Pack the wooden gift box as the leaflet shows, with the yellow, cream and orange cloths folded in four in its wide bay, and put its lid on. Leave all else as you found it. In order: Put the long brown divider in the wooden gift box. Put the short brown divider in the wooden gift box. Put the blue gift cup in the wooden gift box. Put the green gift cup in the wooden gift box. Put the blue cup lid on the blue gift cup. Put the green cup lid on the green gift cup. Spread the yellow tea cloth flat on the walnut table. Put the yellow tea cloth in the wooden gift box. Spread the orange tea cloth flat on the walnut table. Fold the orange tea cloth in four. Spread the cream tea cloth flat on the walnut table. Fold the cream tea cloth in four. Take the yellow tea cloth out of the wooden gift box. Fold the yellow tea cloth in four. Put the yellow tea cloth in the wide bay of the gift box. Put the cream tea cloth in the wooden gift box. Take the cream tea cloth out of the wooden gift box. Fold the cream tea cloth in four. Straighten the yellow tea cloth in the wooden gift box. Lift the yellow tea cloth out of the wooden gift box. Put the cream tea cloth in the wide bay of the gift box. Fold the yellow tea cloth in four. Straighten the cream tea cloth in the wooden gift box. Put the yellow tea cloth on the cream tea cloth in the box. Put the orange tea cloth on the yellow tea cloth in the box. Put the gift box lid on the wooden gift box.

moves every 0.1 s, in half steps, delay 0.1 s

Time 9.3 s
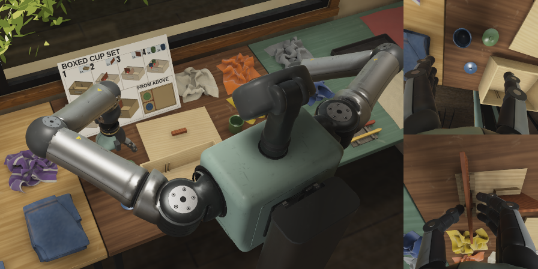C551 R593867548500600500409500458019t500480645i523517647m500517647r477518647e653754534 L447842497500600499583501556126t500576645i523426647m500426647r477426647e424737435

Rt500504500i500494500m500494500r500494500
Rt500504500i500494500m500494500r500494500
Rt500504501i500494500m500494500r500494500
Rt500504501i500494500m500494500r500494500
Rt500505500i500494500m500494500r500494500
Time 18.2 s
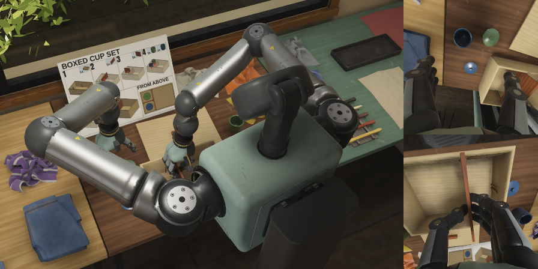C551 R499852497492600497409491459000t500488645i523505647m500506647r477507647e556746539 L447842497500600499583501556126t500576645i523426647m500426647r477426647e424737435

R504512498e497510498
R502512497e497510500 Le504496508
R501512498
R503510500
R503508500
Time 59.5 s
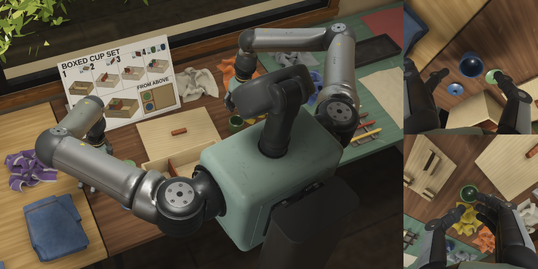C551 R553851569499600499406500533018t500481645i523517647m500517647r477517647e618751549 L434865503500600500533500594086t500554645i523399630m500451646r477397629e426754440

L501520498t500490500i500501501m500521498r500504503
L501520496t500502500i500499499m500501500r500500501
L500516497t500499500
L501512498t500498500m500492501
L501510498t500497500i500498498m500496500
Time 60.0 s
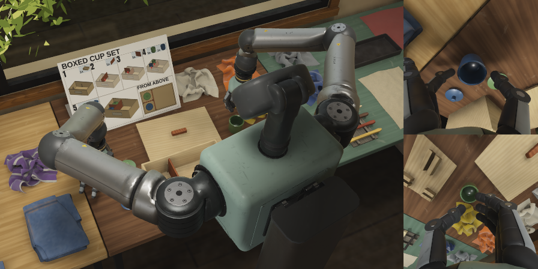C551 R553851569499600499406500533018t500481645i523517647m500517647r477517647e618751549 L434871503500600500533500594074t500550645i523399631m500458647r477398629e427758441

L500508497
L501504496m500499500
hold
hold
hold
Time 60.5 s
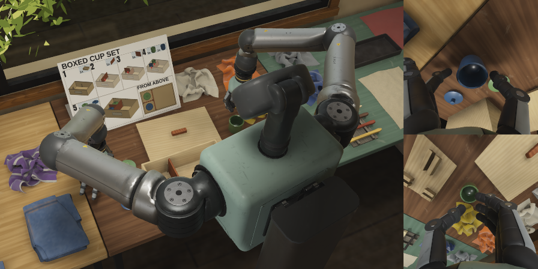C551 R553851569499600499406500533018t500481645i523517647m500517647r477517647e618751549 L434873503500600500533500594074t500547645i523399631m500455647r477398629e427759441

Lt500498500i500498498m500503500
Lt500496500m500505500
hold
Lt500496500m500505500
Lt500496500m500505500
Lt500496500m500505500
Lt500496500m500505500
Lt500496500m500505500
Lt500495500m500505500
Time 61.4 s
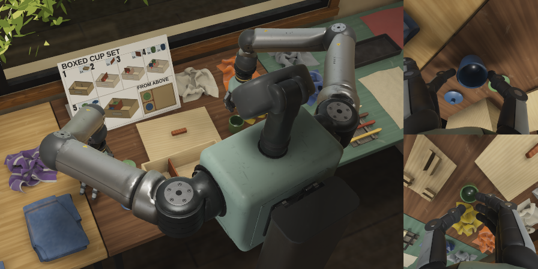C551 R553851569499600499406500533018t500481645i523517647m500517647r477517647e618751549 L434873503500600500533500594057t500540645i523400631m500465647r477398629e427759441

Lt500495500m500505500
Lt500501500m500505500
Lt500497499i500498498m500505499
Lt500494499i500501500m500510498r500504504
Lt500490498i500504503m500513497r500506505
Li500506505r500506505
Lt500489498i500505504m500514497r500506505
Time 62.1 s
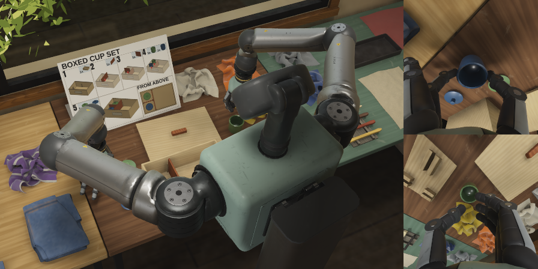C551 R553851569499600499406500533018t500481645i523517647m500517647r477517647e618751549 L434873503500600500533500594051t500538645i523405636m500469647r477402633e427759441

Li500503502r500506505
Li500503502r500507505
hold
L501492498i500503502
L501482498r500505503
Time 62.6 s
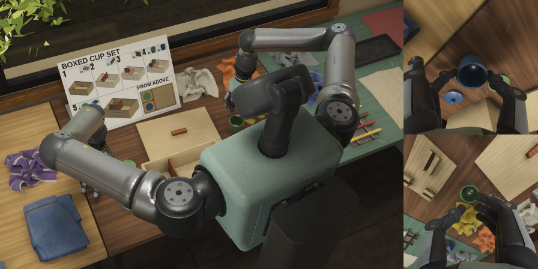C551 R553851569499600499406500533018t500481645i523517647m500517647r477517647e618751549 L434873503500600500533500594051t500537645i523410639m500469647r477410639e427758441

L501470498
L501458498r500505503
L501446498
L501434498
L501426498i500501500r500502501e495456493
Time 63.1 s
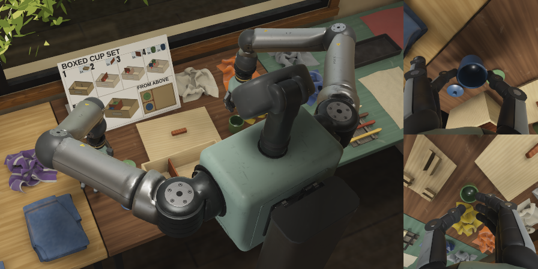C551 R553851569500600499406500533018t500481645i523517647m500517647r477517647e618751549 L434862503500600500533500594051t500537645i523412641m500469647r477415642e425752438

L502424497e496456492
L511432493e499464494
L521448489i500504502r500502501
L540464485i500505503
L557484479
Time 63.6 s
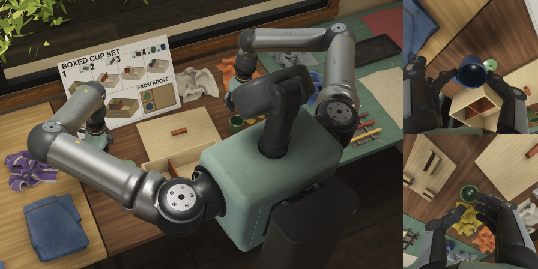C551 R553851569499600499406500533018t500481645i523517647m500517647r477517647e618751549 L437845501499600500533500594051t500537645i523415642m500469647r477417643e423742435

L568494475
L571498472
L571498472
L571500472
L569500473
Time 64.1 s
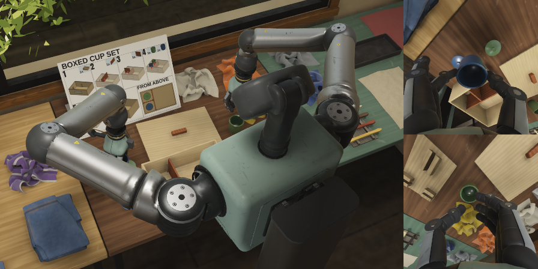C551 R553851569499600499406500533018t500481645i523517647m500517647r477517647e618751549 L454844495499600500533500594051t500537645i523419644m500469647r477418644e423743435

L569498473
L571498472e513498526
L572498473500500497500
L572498473
L572500470
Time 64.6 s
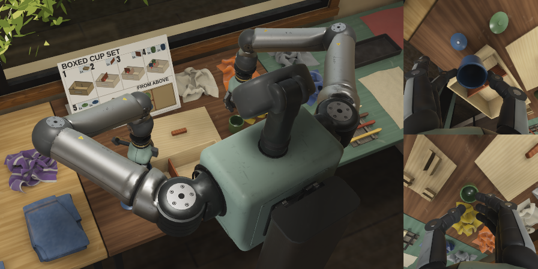C551 R553851569499600499406500533018t500481645i523517647m500517647r477517647e618750549 L473844489500600501533500594051t500537645i523419644m500469647r477418644e426743440

L567500474e524500537
L561502477e527486539
L550502481e526482535
L539504483
R500498497 L531508486
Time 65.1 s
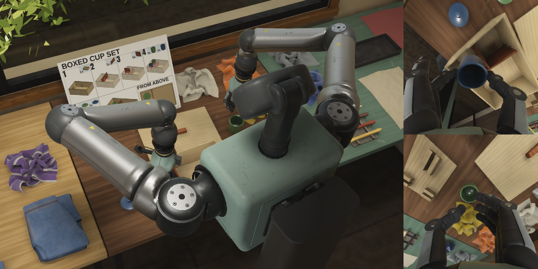C551 R553851569499600499406500533018t500481645i523517647m500517647r477517647e618750549 L491845482500600501533500594051t500537645i523419644m500469647r477418644e433742452

L521508489
L513504493
hold
hold
L500498497
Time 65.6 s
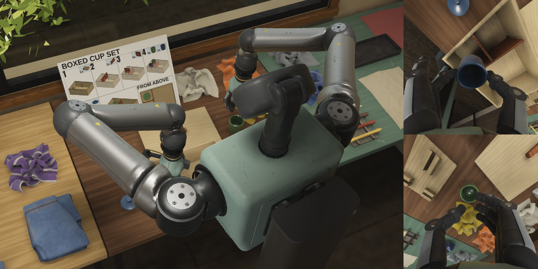C551 R553851569499600499406500533018t500481645i523517647m500517647r477517647e618750549 L496847480500600500533500594051t500537645i523419644m500469647r477418644e435743454

hold
L500502497
L500506497
L498510496
L498516493
L498522493
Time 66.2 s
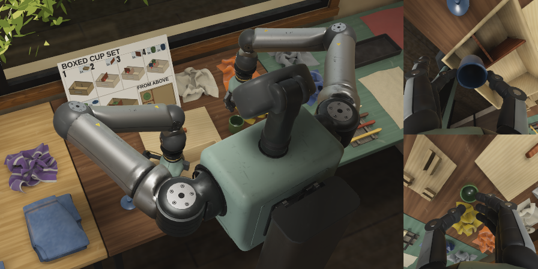C551 R553851569499600499406500533018t500481645i523517647m500517647r477517647e618750549 L495849480500600500533500594051t500537645i523419644m500469647r477418644e435744454

L497526495
L498530496
L499532494
L498532496
L498532496
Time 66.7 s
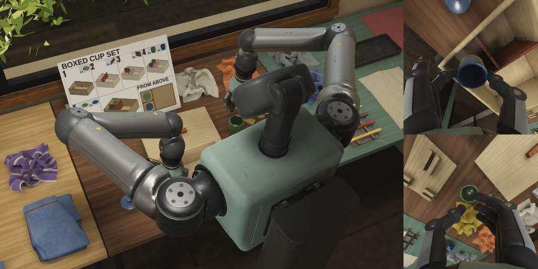C551 R553851569499600499406500533018t500481645i523517647m500517647r477517647e618750549 L495858479500600500533500594051t500537645i523419644m500469647r477418644e435752454

L500530497
L500526497
L498522499
L500520497
L500514497
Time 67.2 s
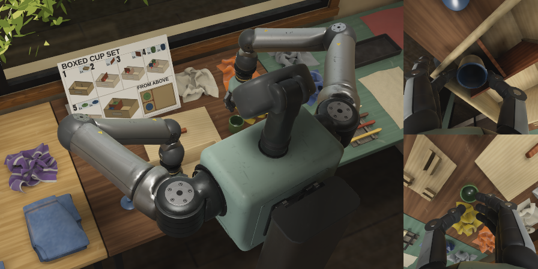C551 R553851569499600499406500533018t500481645i523517647m500517647r477517647e618750549 L495866479500600500533500594051t500537645i523419644m500469647r477418644e436757454

L500510497
L501506496
L501502496
L500500497502498501500
hold
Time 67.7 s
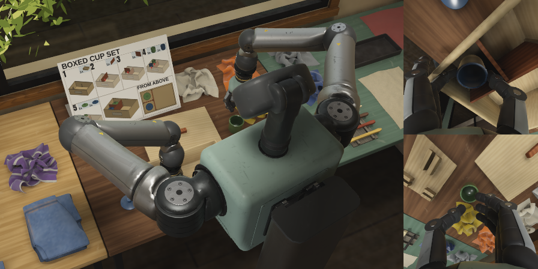C551 R553851569499600499406500533018t500481645i523517647m500517647r477517647e618750549 L495868480500600500533500594051t500537645i523419644m500469647r477418644e436758455

hold
L501500496500500500500
L501502496
L500504497
L500506497
